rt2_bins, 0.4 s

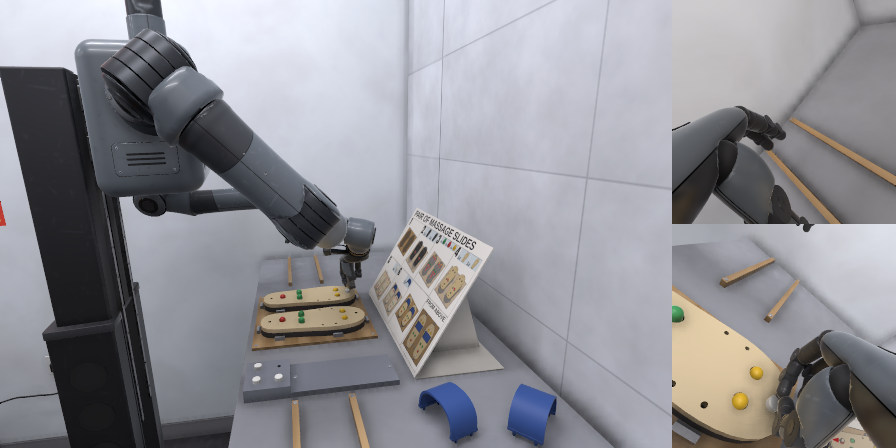R 476 160 49, 1 3 -100, 14 99 3, 0, tips 17 39 108, 24 51 109, 6 44 75, -13 41 66. L 359 401 159, -1 0 -100, -47 -88 0, 96, tips 16 13 122, 29 -106 123, 6 -107 125, -13 -40 67. Base. Camera 174 -812 479, 26 94 -23, 96 -27 -3

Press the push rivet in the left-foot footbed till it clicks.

0 128 128 120 128 128 128 255 129 129 127 128 126 127 128 128 126 128 128 126 128 128 128 128 128 128 0 128 128 128 128 128 128 128 128 128 128 128 128 128 128 128
